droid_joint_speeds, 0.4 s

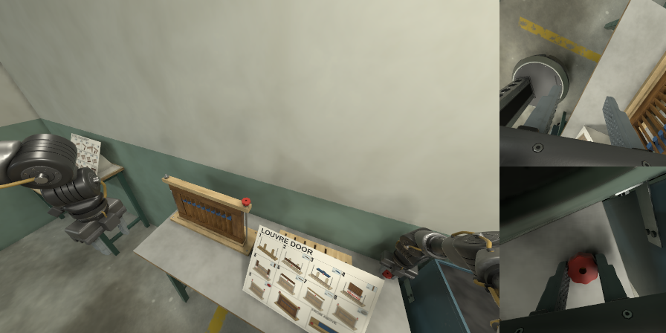R joints 58 56 -118 48 -32 15 138, 420 -663 16, 5 -5 -100, -65 -76 0, 33. L joints 119 49 -121 118 -74 12 -133, 459 351 384, 0 0 -100, 94 -33 0, 54. Torso joints 942. Base. Camera 138 -9 836, 82 -9 -56, -11 -99 0

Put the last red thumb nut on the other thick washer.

[0.42, 0.26, -0.17, 0.59, -0.17, -0.24, -0.12, 1.00, 0.00, 0.01, 0.00, 0.00, 0.00, -0.01, 0.00, 0.51, 0.002, 0.000, 0.000, 0.000]
